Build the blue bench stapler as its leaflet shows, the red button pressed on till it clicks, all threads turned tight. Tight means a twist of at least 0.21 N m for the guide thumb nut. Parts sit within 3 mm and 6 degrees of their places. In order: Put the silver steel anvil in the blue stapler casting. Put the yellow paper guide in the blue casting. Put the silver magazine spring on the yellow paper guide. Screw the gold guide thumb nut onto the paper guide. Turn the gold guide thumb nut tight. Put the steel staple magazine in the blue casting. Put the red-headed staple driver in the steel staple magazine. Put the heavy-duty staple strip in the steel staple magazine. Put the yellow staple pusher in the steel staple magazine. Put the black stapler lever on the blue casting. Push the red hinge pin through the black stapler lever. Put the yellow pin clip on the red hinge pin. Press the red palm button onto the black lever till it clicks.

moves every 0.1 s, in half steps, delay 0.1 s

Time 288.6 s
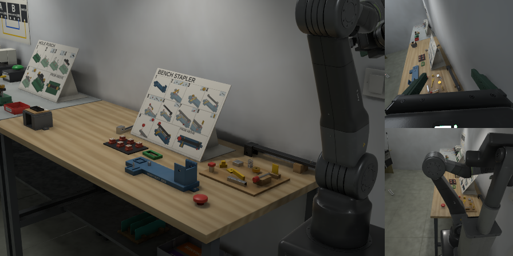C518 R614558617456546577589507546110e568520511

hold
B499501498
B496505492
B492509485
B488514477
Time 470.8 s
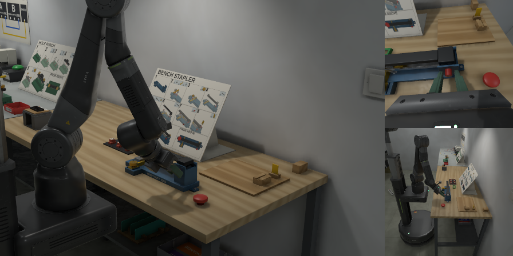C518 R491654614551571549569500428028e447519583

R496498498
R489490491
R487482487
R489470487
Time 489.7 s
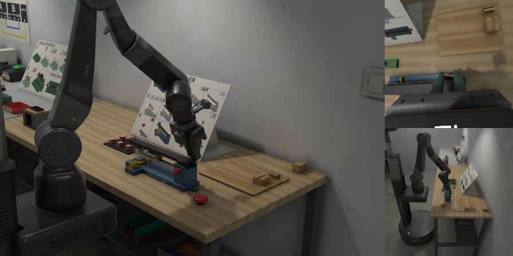C518 R505644626522591536569511429023e436516597

R494508505489500489500
R494510505489498493500
R496510504496498496500
R498508502500500500500
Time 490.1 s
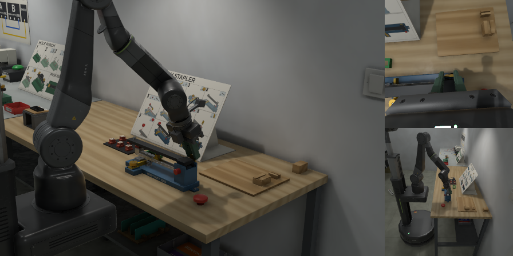C518 R504645626529591528570500429023e433516599

hold
hold
R500500500502500504500
R502490500505500506500
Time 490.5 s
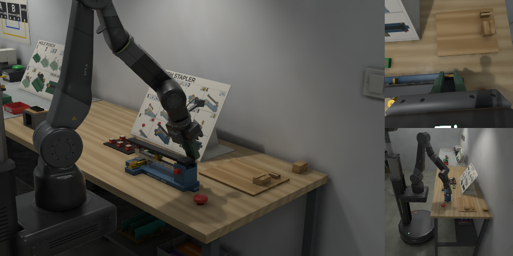C518 R504645626529591529570500429023e433516599

R504476500507500507500
R506468497509500507500
R506470497509500507500
R504474498507500505500
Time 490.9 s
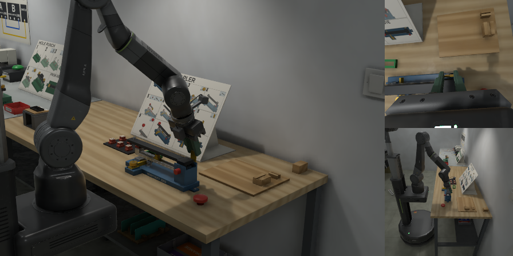C518 R505640626524591534570508429023e431515596

R502482498504500504500
R500490498
R500494500500500502500
hold
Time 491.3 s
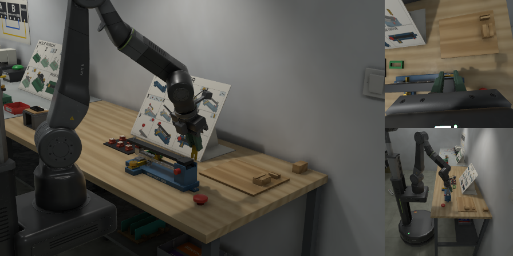C518 R506636626521591536570512429023e430514595

hold
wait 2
R498502500
R498506500
R498508498502498498500
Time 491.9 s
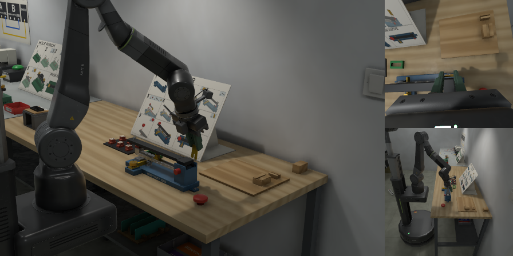C518 R506637626521591536569512429023e431515595

R496510498
R496512500500500500500
R496510500
R496510498
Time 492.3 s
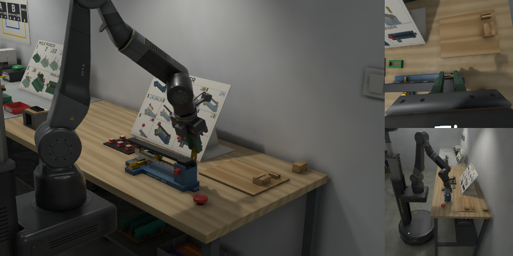C518 R505639626521590537570512430023e432515595

R494510499498500498500
R494508499498500496500
R496506500498500496500
R496508502496500496500
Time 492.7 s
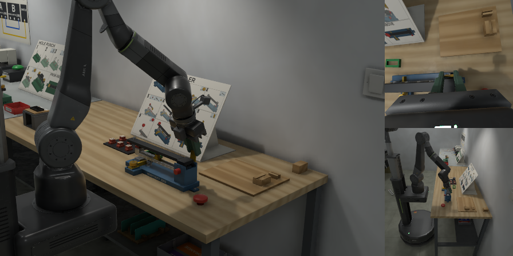C518 R504641625523590536570510430023e433515596

R496510502
R498508502496500496500
R498506502496500496500
R496508502495500494500
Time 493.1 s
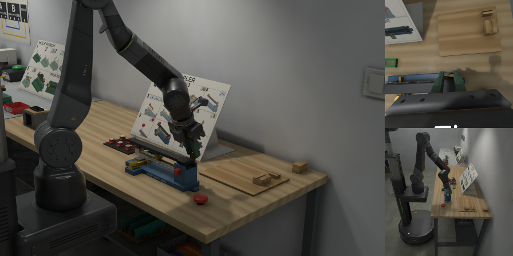C518 R504643626525591533570506429023e433515597

R496508500495500494500
R498508502496500496500
R500508502496500496500
R498508500
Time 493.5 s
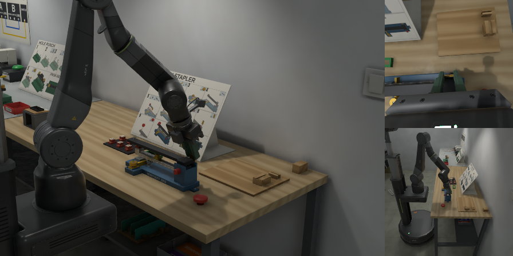C518 R504645626528591530571502429023e434516599

R498510500498500498500
R500512500
hold
hold
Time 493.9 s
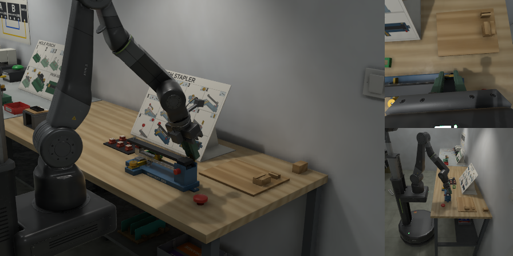C518 R504645626529591529571500429023e433516599

R502508498503500506500
R502502496507500509500
R503502494509500511500
R504502496511500511500
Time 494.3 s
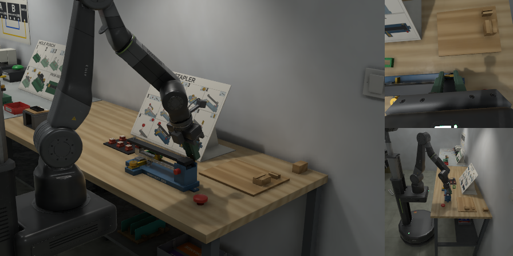C518 R504645626525591533570506429023e436516598

hold
hold
R498498500
R496498502
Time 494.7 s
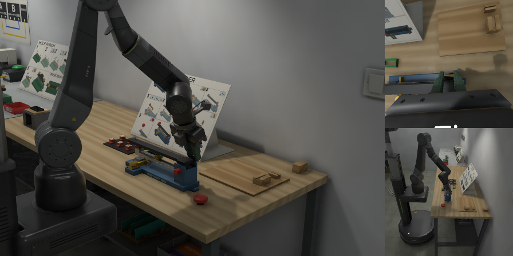C518 R505645626521591537570512430023e437516597

hold
R494500505
R494502505498500496500
R492504505493500493500
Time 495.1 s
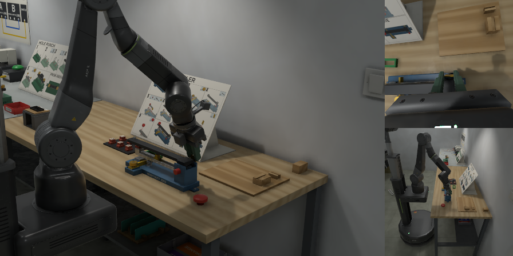C518 R504645626522591535570510429023e436516598

R494506505489500491500
R496506504491500491500
R498502502495500494500
hold
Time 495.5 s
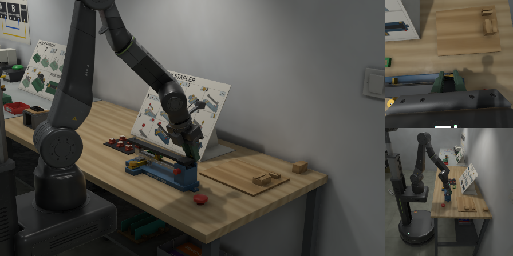C518 R504646626529591529570500429023e434516599

hold
R498502500500500500510
hold
hold
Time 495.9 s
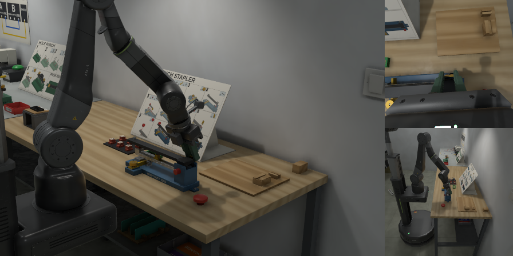C518 R504646626530591529570500429023e434516599

hold
hold
hold
R500496500
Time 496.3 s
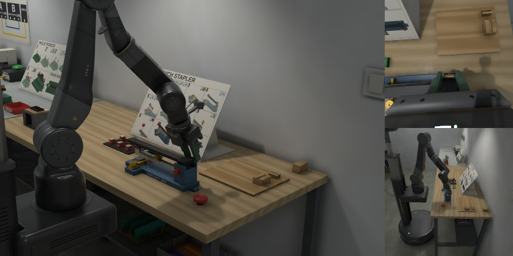C518 R504646626529591529570500429033e435516600

R498486498
R495474494500500500531
R494466484504498498500
R497464474505498493500
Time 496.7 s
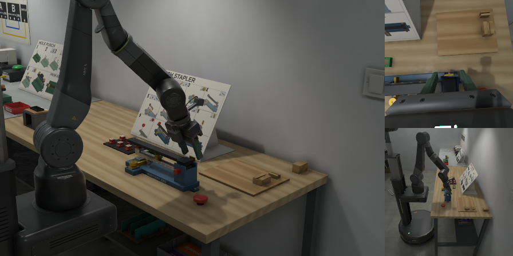C518 R503641625530591530571500429064e430514596

R500474462507498491500
R501490452509498491500
R503500449509496491500
R503506451509496491500
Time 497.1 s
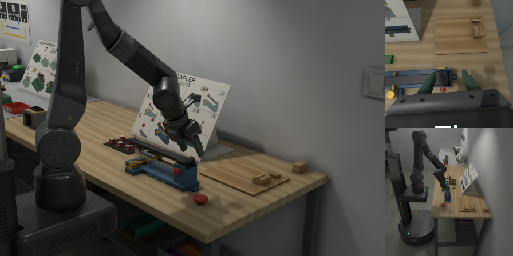C518 R504638615535586537572500431064e426513591

R503510451507498493500
R505512451507498493500
R505516451509496491500
R505518449509496491500
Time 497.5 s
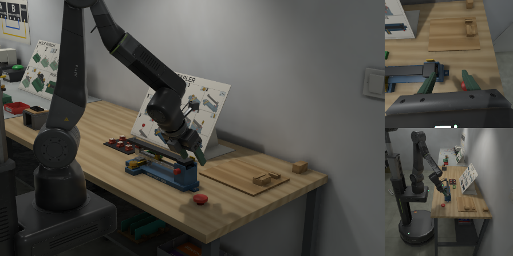C518 R505641604539581543574500432064e431514586

R505524447509496491500
R507528449509496491500
R507532453509496491500
R506536461507496491500
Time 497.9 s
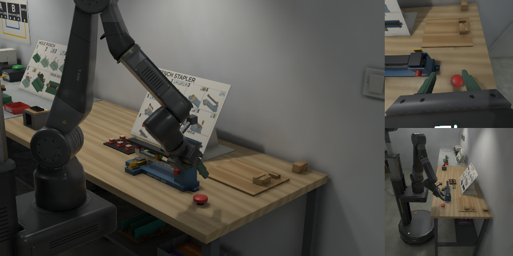C518 R507647593543575550575500434064e443518578

R505534473507498493500
R505528485506498495500
R503520494
R500512500502500498500
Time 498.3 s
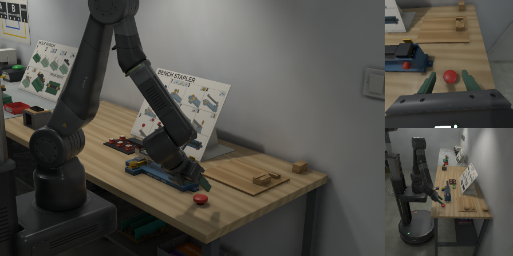C518 R508654589545571554576500435064e453523571

R498506502
hold
R500500502
hold
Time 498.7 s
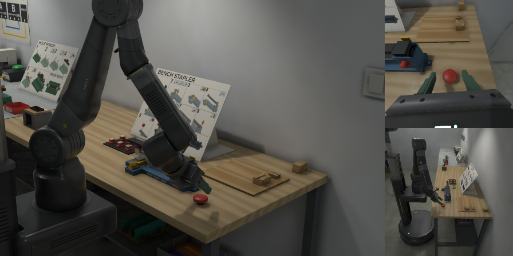C518 R508655589546570554576500435064e455523570

hold
hold
R500512504
R505528508498500500500
R507536509
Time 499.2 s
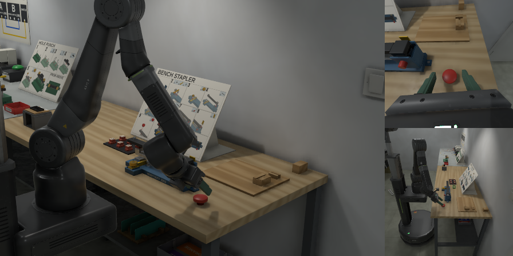C518 R509658590546571554576500435064e458525569

R507534509
R505528508
R501520506
R498510504
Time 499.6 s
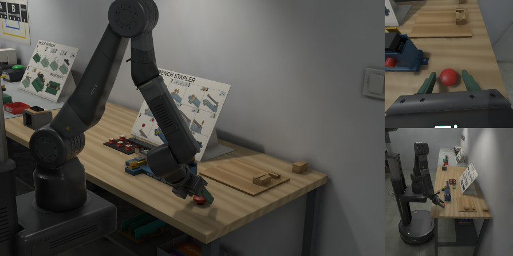C518 R510664591546571554576500435064e465530568

hold
hold
R498500500500500500472
hold
hold
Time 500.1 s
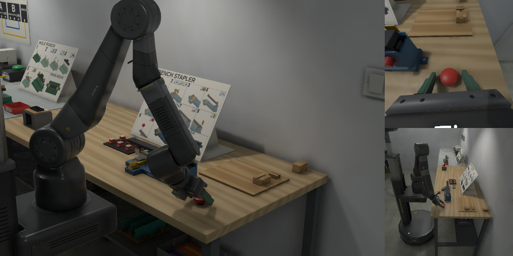C518 R510665591546571554576500435064e466530567

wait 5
R500500502500500500490
hold
hold
R498500500
hold
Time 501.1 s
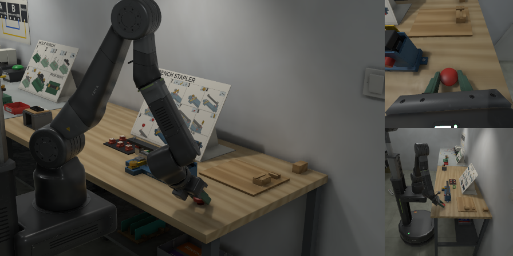C518 R510665591546571554576500435042e466531568

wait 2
R498484500
R496466502
R489444513
R482428526
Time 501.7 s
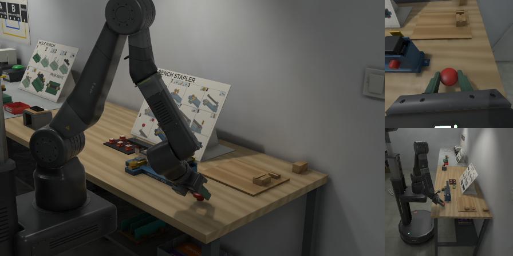C518 R509658592546571554576500435042e458525571

R470422545500492500500
R458428561500484500500
R447440572500478500500
R441450578500474500500
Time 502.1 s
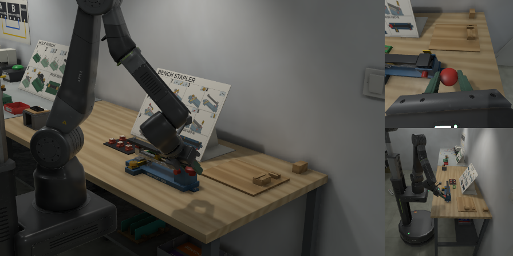C518 R501642605540571558583500444042e437516582

R440458582502472500500
R438466585502472500500
R436474587500472500500
R436478587500470500500
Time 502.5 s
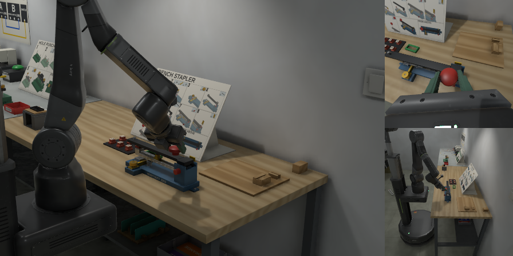C518 R487635623527571565592500462042e422512587

R434482587502470500500
R434486587502470500500
R434492587500468502500
R434496587500468502500
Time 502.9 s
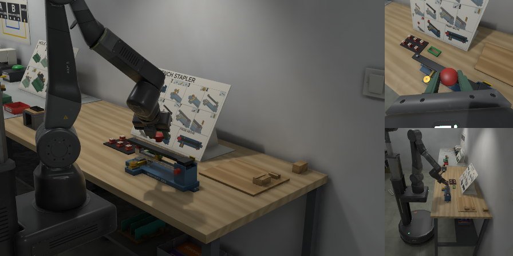C518 R472632642511571569599500485042e415512588

R435500589502466500500
R434504587502466500500
R441512578500468500500
R448516567500470502500
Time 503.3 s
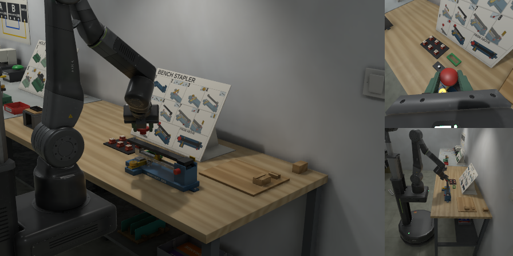C518 R458633661494571570600499510042e417512593

R463518548502474502500
R477518530502480500500
R487516515500488500500
R495512507
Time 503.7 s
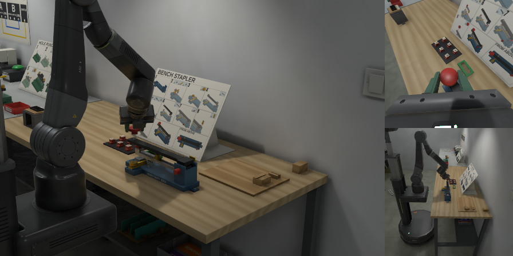C518 R452637668483571568597500525042e423514600

R498506502
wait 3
R500500500
hold
hold
R500502500
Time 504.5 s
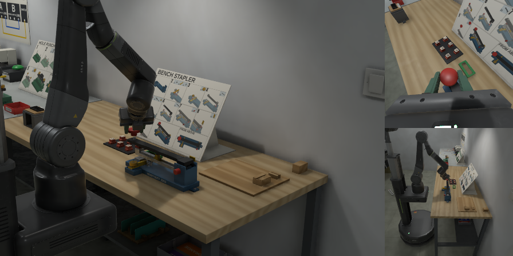C518 R451638669482571568597500525042e424514601

hold
R502506498
R500508498
R500510500
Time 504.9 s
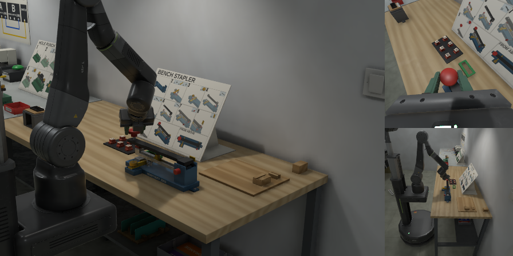C518 R452639669482571568597500525042e425514602

R500510500
R500510500
R498510498
R498506498
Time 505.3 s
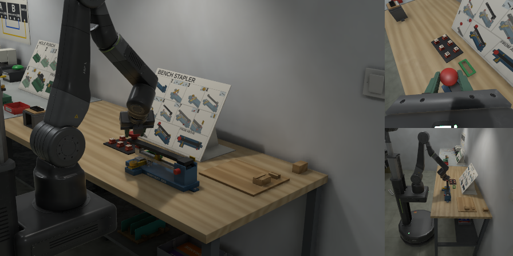C518 R452642669482571568597500525042e428515604

hold
hold
R500504500
R500508500
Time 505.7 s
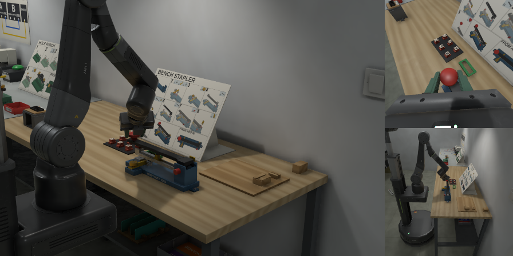C518 R452642669483571568597500525042e428515605

R500512500
R500516498
R500518498
hold
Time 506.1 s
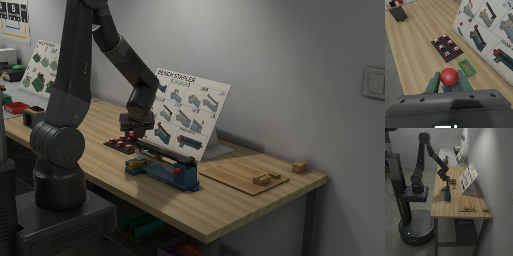C518 R452642669482570569597500525042e429516605

hold
R498510500
R498506500
R498502500
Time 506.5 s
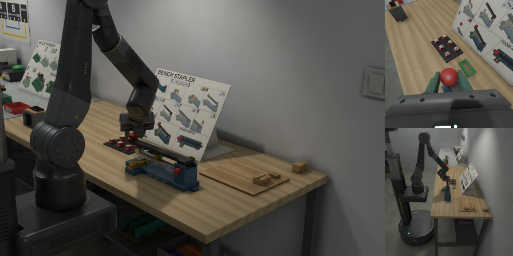C518 R452642669482570569597500525042e429516605

R498500500498500500515
hold
hold
hold
